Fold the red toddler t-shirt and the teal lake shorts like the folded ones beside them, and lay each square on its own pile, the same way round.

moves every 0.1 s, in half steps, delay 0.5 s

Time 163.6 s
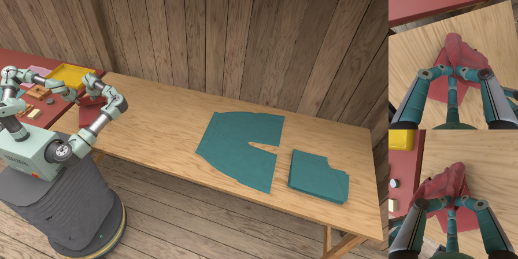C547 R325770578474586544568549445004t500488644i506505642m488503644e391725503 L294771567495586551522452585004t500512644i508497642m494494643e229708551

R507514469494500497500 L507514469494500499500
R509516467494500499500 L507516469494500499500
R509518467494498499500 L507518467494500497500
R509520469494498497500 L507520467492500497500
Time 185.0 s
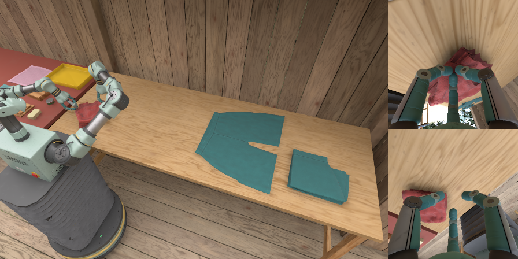C547 R360756545500600500481500402039t500472647i524514647m476514647e399704486 L281793574544590504508492599011t500515645i511494644m489494644e191745546

L500506498514504488500t500502500i503498500m497498500
L500510498512504488500t500502500
L500516498512504488500i502499500m498499500
L499520496512504490500t500502500
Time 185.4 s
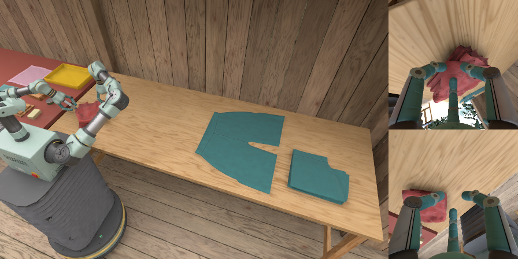C547 R360755545500600500481500402039t500472647i524514647m476514647e399704486 L279792574553584508512483598032t500525647i521488647m479488647e184747541

L499520496511504492500
L501516496509502493500
hold
L501502496502500498500
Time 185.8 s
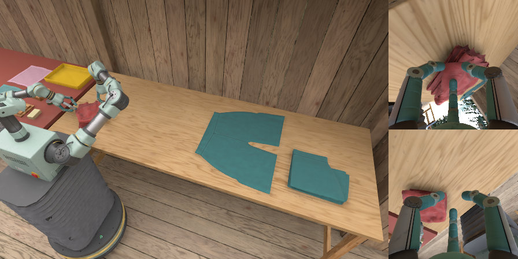C547 R360755545500600500481500402039t500472647i524514647m476514647e399704486 L279793574560579514513474596039t500527647i524486647m476486647e180750538

hold
hold
hold
hold
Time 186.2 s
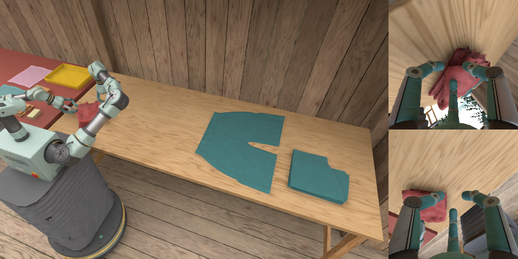C547 R360755545500600500481500402039t500472647i524514647m476514647e399704487 L279797574564574517513467593041t500529647i525486646m475486647e177753535

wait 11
L501502494t500499500m501500500
L503508492
L505510491
L507508491500502500500t500499500i499500500m501501500
L511504492m501500500
L515502494i500500501m501500500
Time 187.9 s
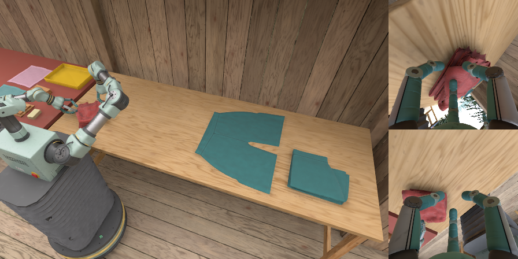C547 R360755545500600500481500402039t500472647i524514647m476514647e399704487 L279797574565574518513466593041t500529647i525486646m475486647e176753534

L519500497t500496499i496503499m505502499
L518500499t500493498i492505497m508504497
L514500498t500494498i493504497m506503498
Lt500497499i497502499m503501499
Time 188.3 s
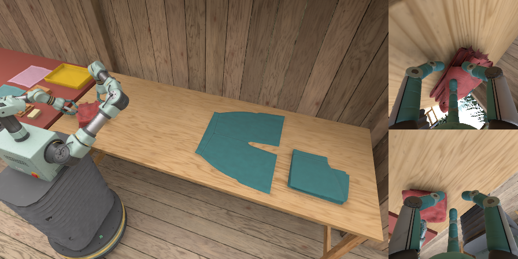C547 R360755545500600500481500402039t500472647i524514647m476514647e399704487 L279799573565574517514466593039t500528647i524486646m476487647e176754534

Lt500500501i501500501m500499501
Lt500500501i500500501m500500501
L502498498t500499500m501500501
Lt500497499i497502499m503501500
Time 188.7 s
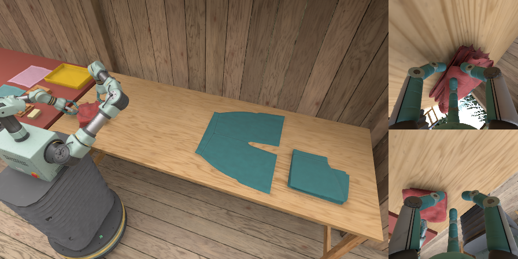C547 R360755545500600500481500402039t500472647i524514647m476514647e399704487 L282799572565574517514466593028t500523645i520489645m482490645e178755536

Lt500493498i492504497m507504498
L504498501t500491497i489506495m510506496
Lt500485493i483510490m517510490
Lt500488495i487508493m514508492
Lt500495498i495503498m507504497
Lt500496499
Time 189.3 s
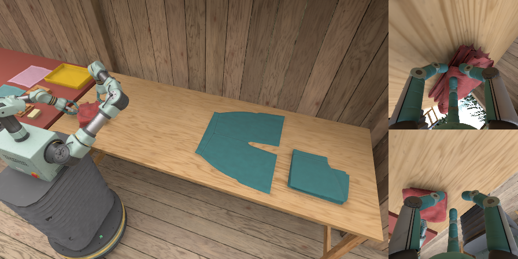C547 R360755545500600500481500402039t500472647i524514647m476514647e399704487 L283799572565574517514467593023t500521645i517490645m484491644e179755536

L503496496t500496499i497502499m504503498
Lt500490496i491505495m511507494
Li490506494m512508493
L502496498m511507493
Lt500486492i485509490m516510488
L502496498
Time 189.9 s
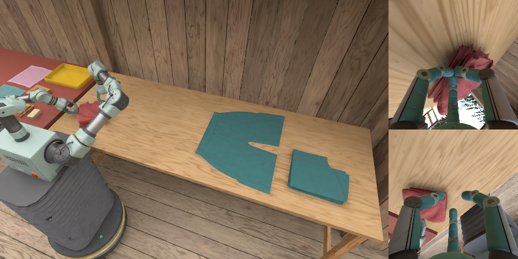C547 R360755545500600500481500402039t500472647i524514647m476514647e399704487 L283799573565574517514466593002t500512643i506496641m493495641e179755537

Lt500486493i486508491m515510489
Lt500481488i480512483m521514482
Lt500479487i478513482m523515481
L504496499i478513481m523515480
hold
Lt500479486i477514481m524515479
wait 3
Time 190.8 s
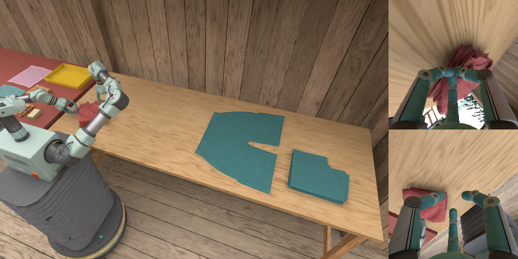C547 R360755545500600500481500402039t500472647i524514647m476514647e399704487 L283799573565574517514466593000t500510643i506496641m495495642e180755537

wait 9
L504490501498500502500
L504484503493500505500
L505476507489502508500
L505472509487504508500
L506474511486504510500
L506478511486504510500
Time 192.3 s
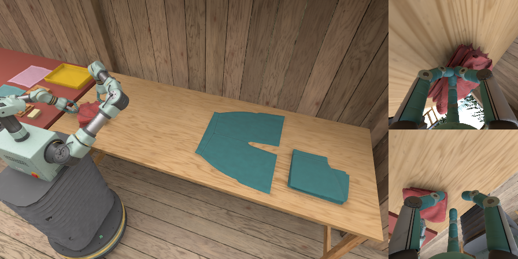C547 R360755545500600500481500402039t500472647i524514647m476514647e399704487 L284799573565574517514467593000t500510644i506496642m495495642e180755537

L506484513484504512500
L506490513484506514500
L508492515483508518500
L508494515485508518500
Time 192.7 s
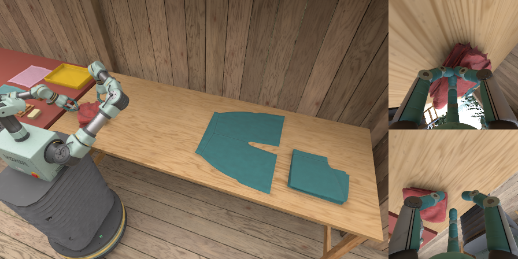C547 R360755545500600500481500402039t500472647i524514647m476514647e399704486 L284795574562578510517474595000t500510644i506496642m495495642e183752540

L508494517485508518500
L508496517485508518500
L508494515486506516500
L506496511488506512500
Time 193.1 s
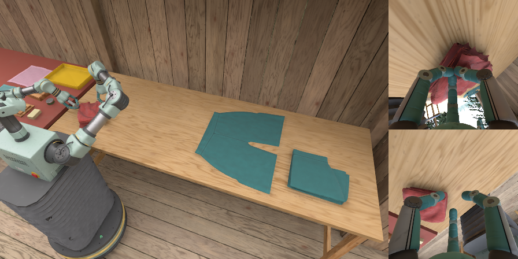C547 R360755545500600500481500402039t500472647i524514647m476514647e399704486 L285793577555583500522485597000t500510644i506496642m495495642e189749544

L503496507
L500498502499502504500
hold
hold
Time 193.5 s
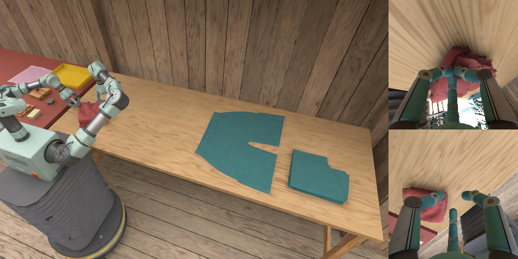C547 R360755545500600500481500402039t500472647i524514647m476514647e399704486 L286793580545588489528498596000t500510644i506496642m495495642e198745549

hold
hold
hold
hold
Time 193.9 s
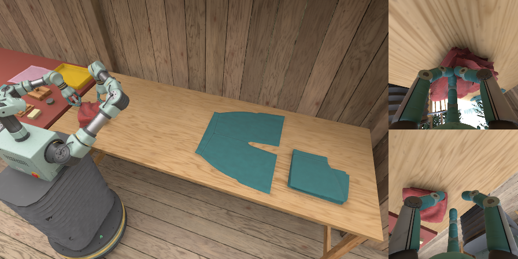C547 R360755545500600500481500402039t500472647i524514647m476514647e399704486 L287793581541590484530503595000t500510644i506496642m495495642e203743552

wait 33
L499500496502500500500
L497504493506498501500
L495508493508498501500
L493508493508498501500
L493508493508498501500
L493508493508498501500
hold
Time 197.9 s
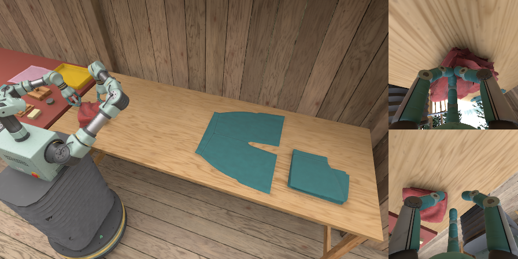C547 R360755545500600500481500402039t500472647i524514647m476514647e399704486 L286793581541590485530502595000t500510644i506496642m495495642e203743552

hold
hold
hold
hold
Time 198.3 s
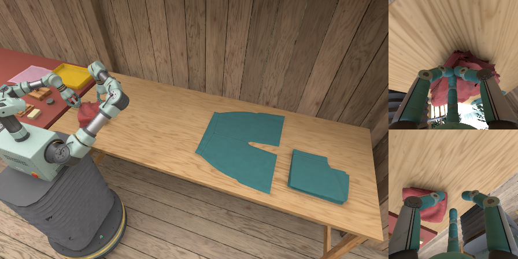C547 R360755545500600500481500402039t500472647i524514647m476514647e399704486 L285795580540591491528497596000t500510644i506496642m495495642e201744551

L499498496t500479487m523515480
L497498495500500502500t500485491i484510488m516511487
L497498495t500497499i498502499m502503499
L497496495t500508502i510494504m489496504
L497494495t500510503i512493505m487494505
Lt500510503i514492505m485494505
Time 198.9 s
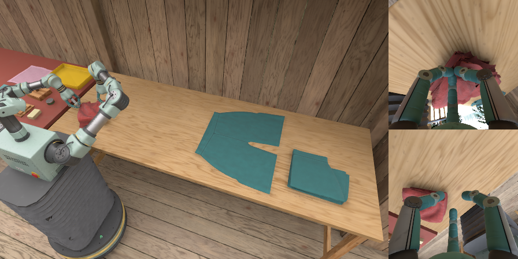C547 R360755545500600500481500402039t500472647i524514647m476514647e399704486 L285796580540591492528496596000t500510644i506496642m495495642e200744550

L498492498t500507501i508495502m491496502
L498492498t500503500i503498500m496498500
L496488497
L496482497
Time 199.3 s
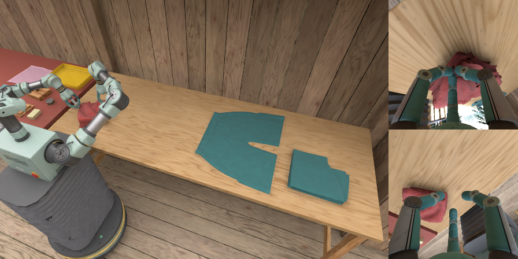C547 R360755545500600500481500402039t500472647i524514647m476514647e399704486 L284796580539592492528496596007t500514645i509495643m491494644e199744550

L494474497i501500500
L494468499
L494464497
L496462497
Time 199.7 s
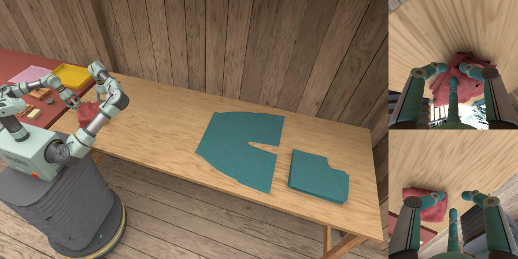C547 R360755545500600500481500402039t500472647i524514647m476514647e399704486 L284795580539592492528496596028t500522646i519489646m481489647e199744550

L498458498503502507500
L500456498504506513500
L505454497505508519500e537448511
L505452497505508521500
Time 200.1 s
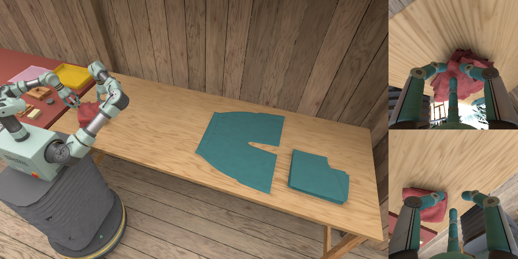C547 R360755545500600500481500402039t500472647i524514647m476514647e399704486 L282790580539592492528496596029t500522646i520489646m480489646e198742549

L507450495507510523500
L507448495506510525500
L507446495506510525500
L509444495506508525500
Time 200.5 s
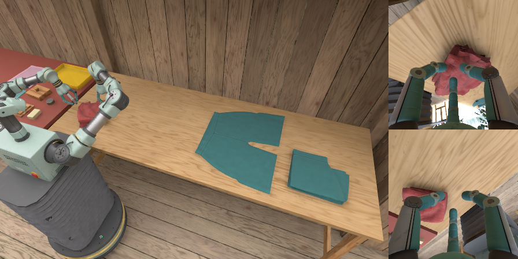C547 R360755545500600500481500402039t500472647i524514647m476514647e399704486 L282783580535593493530496595029t500522646i520489646m480489646e199737550

L511442495509508523500
L511440494509510523500
L509448493505508521500
L507458495504506517500
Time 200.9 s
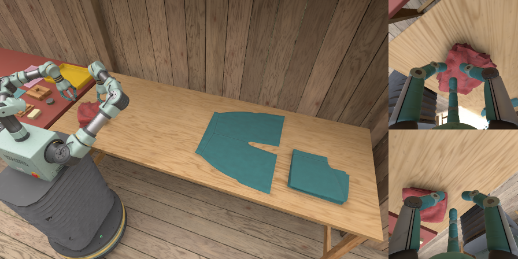C547 R360755545500600500481500402039t500472647i524514647m476514647e399704486 L282775580520598495536498593029t500522646i520489646m480489646e207726551

L505476497
hold
hold
hold
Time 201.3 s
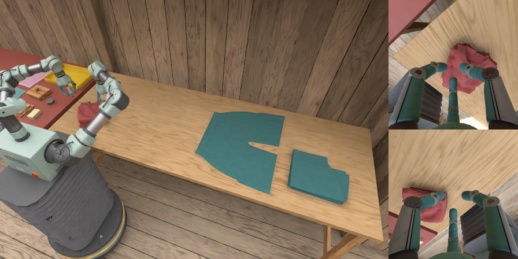C547 R360755545500600500481500402039t500472647i524514647m476514647e399704486 L284764579505600499542499591029t500522646i520489646m480489646e216715551

hold
hold
B500498500
B499493500
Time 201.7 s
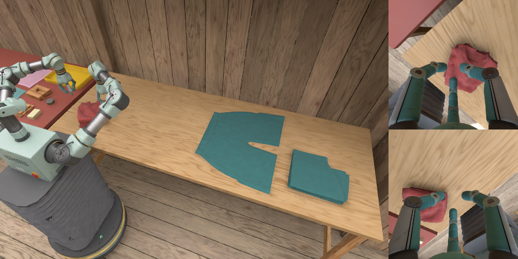C547 R360755545500600500481500402039t500472647i524514647m476514647e399704486 L285761579500600500544501590029t500522646i520489646m480489646e221709550

B498488500
B498484500
B498479499
L503496496 B497474499
B496470499
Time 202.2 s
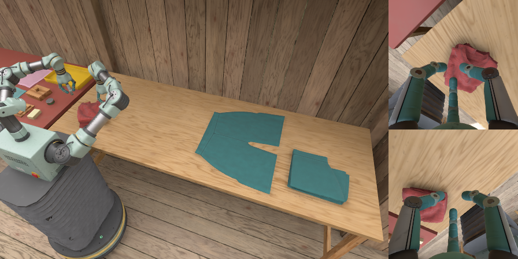C547 R360755545500600500481500402039t500472647i524514647m476514647e399704486 L285761579500600500544501590029t500522646i520489646m480489646e221709550

B495466499
B495461499
B495457499
B494454499
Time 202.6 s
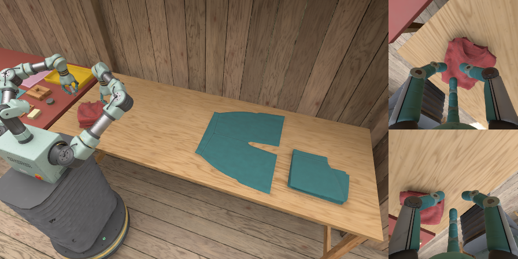C547 R367755541500600500481500402039t500472647i524514647m476514647e405704483 L292761575500600500544500590029t500522646i520489646m480489646e227709547

B494450498
B493446498
B493443498
B492441498
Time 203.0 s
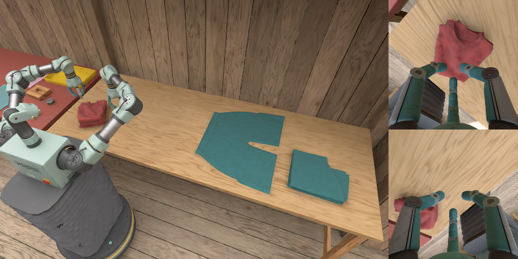C547 R381755533500600500480500402039t500472647i524514647m476514647e419704476 L306761568500600500544500590029t500522646i520489646m480489646e240709540

B492438498
B492435498
B492432498
B491431498
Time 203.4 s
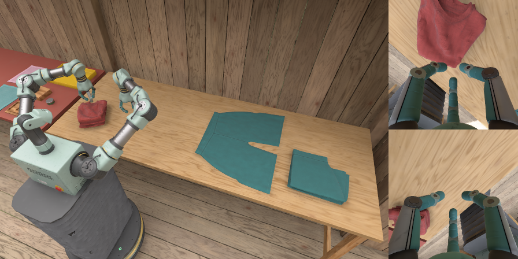C547 R402756523500600500480500402039t500472647i524514647m476514647e438704465 L327761558500600499544501590029t500522646i520489646m480489646e260709531

B491429498
B491428498
B491427498
B490426498
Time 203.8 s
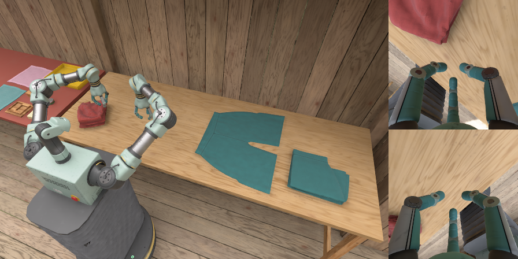C547 R427755509500600500479500402039t500472647i524514647m476514647e462704452 L352761545500600500545500589029t500522646i520489646m480489646e285709518

R500498498 B490425498
B491425498
B491426498
B491426498
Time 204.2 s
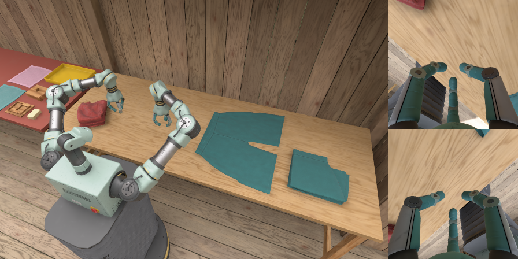C547 R455755494500600500479500402039t500472647i524514647m476514647e490704437 L381761530500600500545501589029t500522646i520489646m480489646e313709504

B490426498
B491428498
B491429498
B491431498
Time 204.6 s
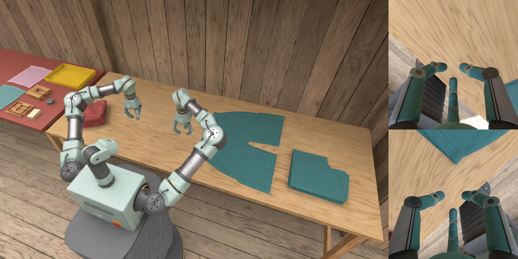C547 R485755478500600500478500402039t500472647i524514647m476514647e519704421 L410760514500600500546500589029t500522646i520489646m480489646e342709489

B491433498
B492435498
B492437498
B492440498
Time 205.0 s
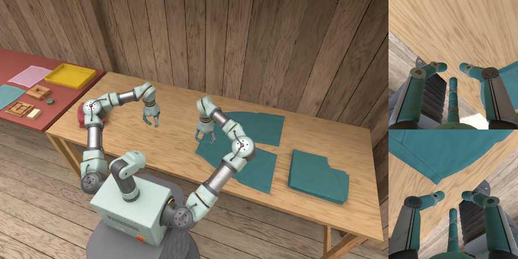C547 R514755462500600500478500403039t500472647i524514647m476514647e547704404 L439760498500600500547500589029t500522646i520489646m480489646e371709474

B493444498
B494447499
B494450499
B494453499
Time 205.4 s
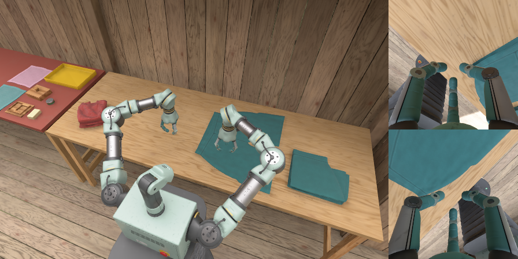C547 R540755447500600500477500403039t500472647i524514647m476514647e573704389 L466760484500600500547500588029t500522646i520489646m480489646e398709460

B494457498
B495462499
B496466499
B496470499
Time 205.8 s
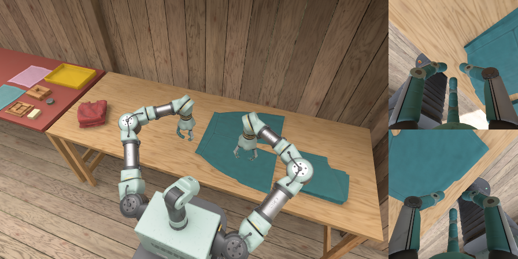C547 R561756435500600500477500403039t500472647i524514647m476514647e595704376 L488760472500600500547501588029t500522646i520489646m480489646e420709448

B497475499
B497479500
B498484500
B498488500
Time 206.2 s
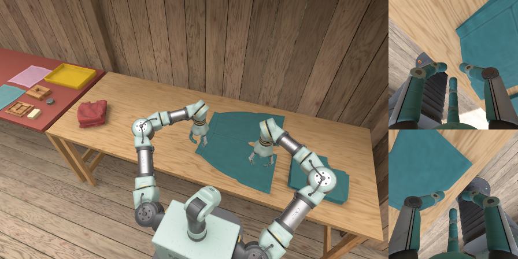C547 R578756425500600500476500403039t500472647i524514647m476514647e612704366 L504760463499600500548500588029t500522646i520489646m480489646e437709438

B499493499
hold
hold
hold
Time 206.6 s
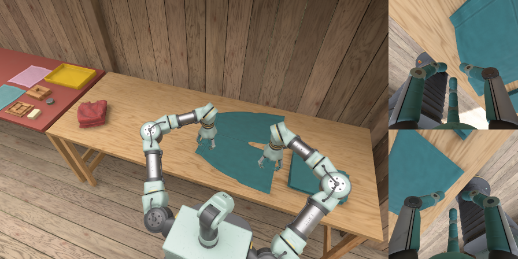C547 R587756420500600500476500403039t500472647i524514647m476514647e622704360 L514761458499600500548501588029t500522646i520489646m480489646e447709433

hold
hold
hold
R511490495503502496500t500495500i505503500m496503500
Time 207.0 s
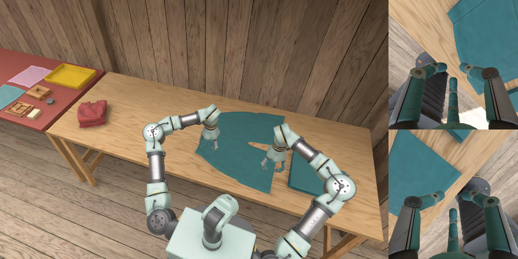C547 R589756418500600500476500403039t500472647i524514647m476514647e625704358 L516760456499600500548501588029t500522646i520489646m480489646e450709431

R521482493505506493500t500487500i512507500m488507500
R536470491508510487500t500486500i513507500m488507500
R546462488510514483500
R555456486511516479500
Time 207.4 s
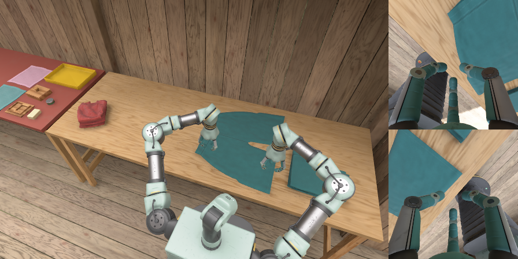C547 R589756419500600500476500403039t500472647i524514647m476514647e625704358 L515761456500600500548501588029t500522646i520489646m480489646e450709431

R557454486511516479500
R557456486511516479500
R554456488511516479500
R554456488511516479500
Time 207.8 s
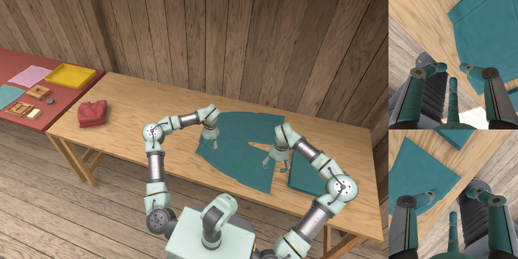C547 R594752418505600503472504404063t500460647i534520647m466520647e626702356 L516761456500600500548501588029t500522646i520489646m480489646e450709431

R554456488511516479500
R554456488513516480500
R557456486513516480500
R557456486511516479500
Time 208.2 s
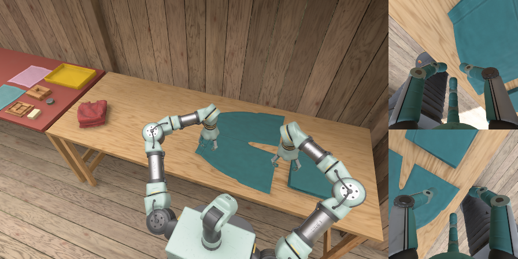C547 R605744416519598509463515408069t500457647i537521647m463521647e626696349 L516761456500600500548500588029t500522646i520489646m480489646e450709431

R556456488511516479500
R554456488511516479500
R554456488511516479500
R554458488511516479500
